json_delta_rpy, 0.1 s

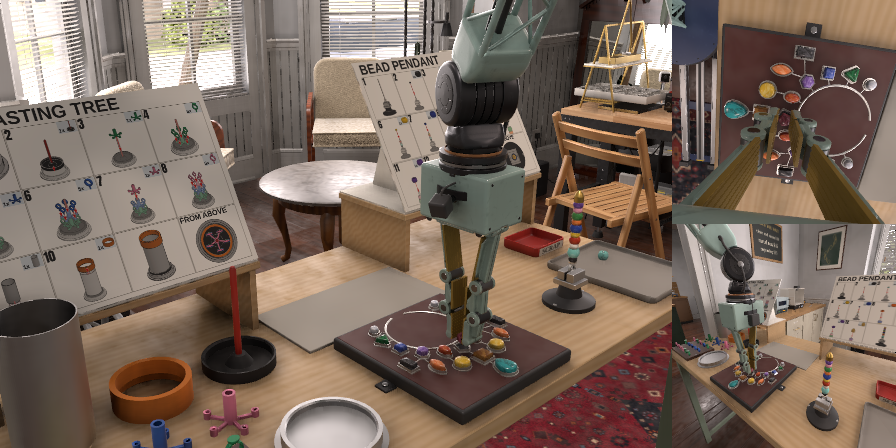R 596 -280 64, 0 0 -100, 100 -1 0, 17. Base. Camera 7 457 559, 72 -60 -34, -65 -76 -2

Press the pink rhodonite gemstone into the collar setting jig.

{"arm": {"position": {"x": -0.1, "y": 0.0, "z": -2.1}, "grip": 0.05}}
